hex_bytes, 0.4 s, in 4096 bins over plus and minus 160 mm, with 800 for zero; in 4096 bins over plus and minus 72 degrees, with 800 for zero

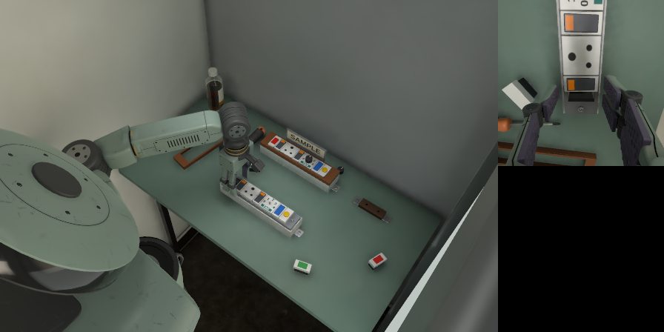R -46 1067 753, 0 100 0, -62 0 -78, 57. Base. Camera 1130, -1 80 60, 100 1 0

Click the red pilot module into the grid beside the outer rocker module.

8877E96C380080081585A800800800
